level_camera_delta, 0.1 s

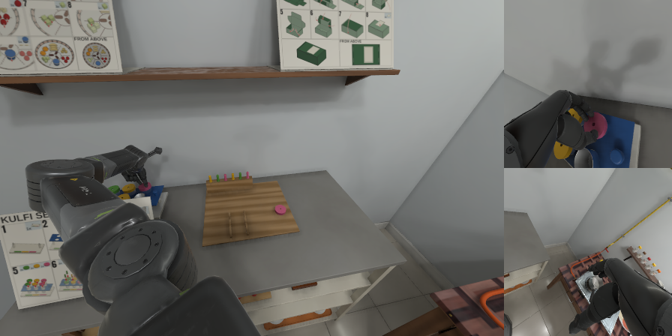R 428 75 -40, 0 100 0, 77 0 64, 96, tips 15 -12 123, 21 106 124, 4 106 125, -13 107 122, -28 104 102. L -530 537 626, 0 100 0, 82 0 -57, 23, tips 15 -27 125, 24 -66 125, 7 -65 126, -10 -40 66, -22 -39 59. Base. Head 50 35. Camera 663, 0 58 81, 100 0 0

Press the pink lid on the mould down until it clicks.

L500502500500500500497t500498500i500502500m500502500r500500500l500500500 B500500500
